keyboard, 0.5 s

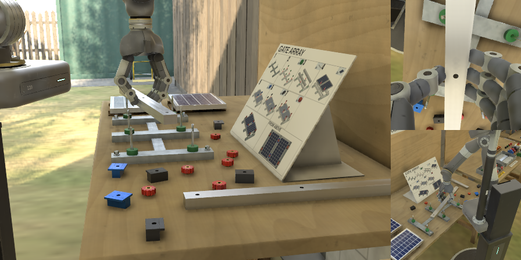R -140 211 1195, 0 100 -1, 93 0 37, 26, tips 0 -26 175, 30 24 177, 0 24 178, -30 24 178. Base. Camera 348, 0 25 97, 100 1 0

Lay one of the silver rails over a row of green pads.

> a46 f3 w56 e10 x15
